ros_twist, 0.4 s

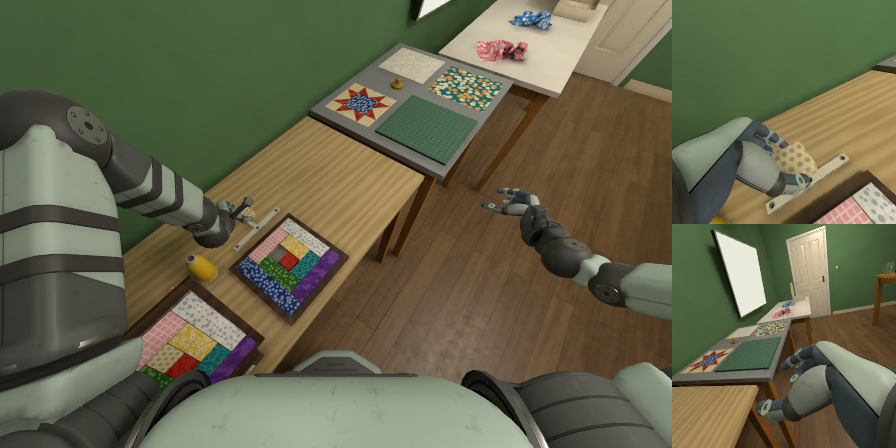R 501 -379 255, 68 57 -46, 64 -77 0, 33, tips 13 7 105, 13 70 106, 5 36 62, -8 34 55. L 537 264 139, 41 -35 -84, -64 -77 1, 26, tips 12 -11 105, 12 -63 105, 6 -37 53, -8 -36 47. Base. Head 0 58. Camera 123 -2 749, 53 0 -85, 0 -100 0

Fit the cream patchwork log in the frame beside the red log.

right_twist: {linear: {x: 0.000, y: 0.000, z: 0.000}, angular: {x: 0.00, y: 0.00, z: 0.00}}
right_gripper: {position: 0.033}
right_thumb: {thumb_x: 0.000, thumb_y: 0.000, thumb_z: 0.000}
right_index: {index_x: 0.000, index_y: 0.000, index_z: 0.000}
right_middle: {middle_x: 0.000, middle_y: 0.000, middle_z: 0.000}
right_ring: {ring_x: 0.000, ring_y: 0.000, ring_z: 0.000}
left_twist: {linear: {x: -0.108, y: -0.137, z: -0.150}, angular: {x: 0.00, y: -0.02, z: 0.02}}
left_gripper: {position: 0.011}
left_thumb: {thumb_x: 0.000, thumb_y: 0.000, thumb_z: 0.000}
left_index: {index_x: 0.000, index_y: 0.000, index_z: 0.000}
left_middle: {middle_x: 0.000, middle_y: 0.000, middle_z: 0.000}
left_ring: {ring_x: 0.000, ring_y: 0.000, ring_z: 0.000}
cmd_vel: {linear: {x: 0.000, y: 0.000}, angular: {z: 0.000}}
head: {pan: 0.00, tilt: 0.00}
